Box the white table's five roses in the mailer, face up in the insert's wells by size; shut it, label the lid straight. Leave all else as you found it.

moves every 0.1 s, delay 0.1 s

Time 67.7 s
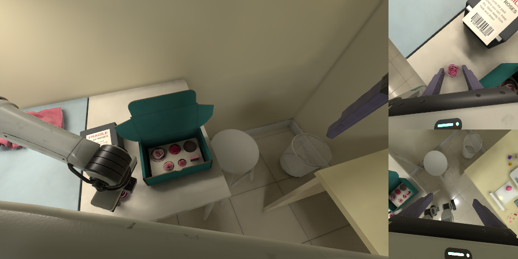C555 R576564285507599512585500447128e632526244 L442639287473596507525500597057e394543297 E507555

L500500500
hold
hold
L500500500500500500497
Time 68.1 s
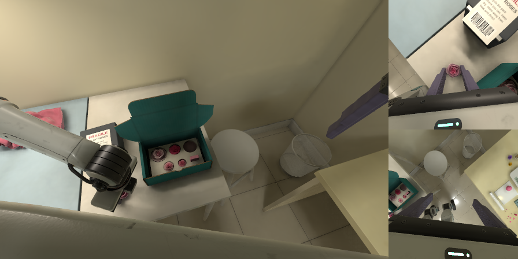C555 R576564284507599512585500447128e632526244 L442639287473596507525500597045e394543297 E507555

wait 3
L500487500
L501474501500501500500
L505468508500509500500
L510468516500518500500
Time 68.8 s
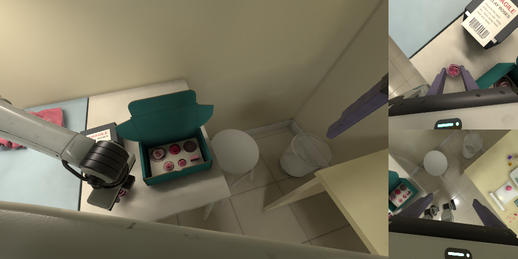C555 R576564284507599512585500447128e632526244 L442634287473596507525500597045e393540297 E507555

L514471522500525500500
L517476525500529501500
L521480526500530501500
L525484526500530500500e511482506
